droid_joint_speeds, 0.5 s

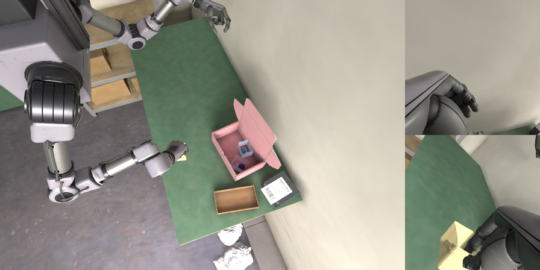R joints -31 16 130 43 -63 -61, 293 -228 115, 23 -2 -97, 45 89 9, 0, tips 15 40 124, 21 53 126, 5 44 69, -11 40 61, -27 38 55. L joints 27 17 105 57 -79 36, 599 188 391, 0 -81 -59, -100 1 0, 31, tips 15 -24 124, 23 -70 125, 5 -70 125, -11 -40 66, -27 -37 59. Torso joints 634. Base. Camera 332 -619 1057, 8 44 -90, 97 -25 -3

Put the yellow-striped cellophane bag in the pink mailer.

[0.61, 0.07, -0.13, 0.21, -0.39, 0.02, 1.00, 0.000, 0.000, 0.000, 0.000, 0.000, 0.000, 0.000, 0.002, -0.009, 0.000, 0.003, -0.005, 0.000, 0.002, -0.003, 0.00, 0.00, 0.00, 0.00, 0.00, 0.00, 0.68, 0.000, 0.000, 0.000, 0.000, 0.000, 0.000, 0.000, 0.000, 0.000, 0.000, 0.000, 0.000, 0.000, 0.000, 0.000, 0.000, 0.000, 0.000, 0.000]
